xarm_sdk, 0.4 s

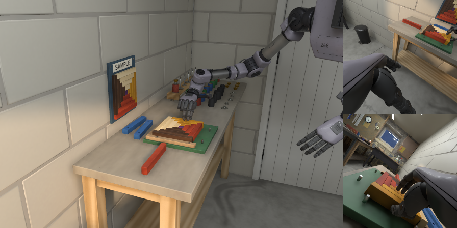R 514 -380 891, 40 37 -84, 62 57 54, 38, tips 15 20 125, 23 74 126, 5 73 126, -11 40 66, -27 38 59. L 237 68 930, -19 -63 -75, -96 -5 28, 96, tips 15 12 123, 26 -105 124, 5 -106 125, -16 -106 122, -40 -102 103. Base. Camera 1160 675 1387, -44 -83 -36, -89 46 2
right.set_servo_cartesian([513.7, -380.1, 891.2, 147.1, -0.1, 132.9])
right.set_gripper_position(336)
right.move_thumb(15.3, 20.4, 124.5)
right.move_index(22.9, 73.7, 125.6)
right.move_middle(5.0, 73.2, 125.7)
right.move_ring(-11.3, 39.8, 65.7)
right.move_little(-27.1, 37.7, 59.3)
left.set_servo_cartesian([236.6, 68.4, 929.5, 159.2, -36.6, -74.0])
left.set_gripper_position(850)
left.move_thumb(15.0, 12.0, 123.1)
left.move_index(25.9, -105.4, 124.4)
left.move_middle(5.0, -106.2, 125.3)
left.move_ring(-16.1, -106.3, 121.7)
left.move_little(-39.7, -102.0, 103.2)
base.move(0.0, 0.0, 0.0)

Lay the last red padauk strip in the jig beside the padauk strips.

right.set_servo_cartesian([516.6, -379.3, 935.4, 149.8, -0.1, 127.3])
right.set_gripper_position(347)
right.move_thumb(15.3, 19.4, 124.5)
right.move_index(22.7, 74.5, 125.6)
right.move_middle(5.0, 73.7, 125.7)
right.move_ring(-11.4, 39.8, 65.6)
right.move_little(-27.4, 37.7, 58.6)
left.set_servo_cartesian([236.4, 68.2, 929.6, 159.2, -36.6, -74.0])
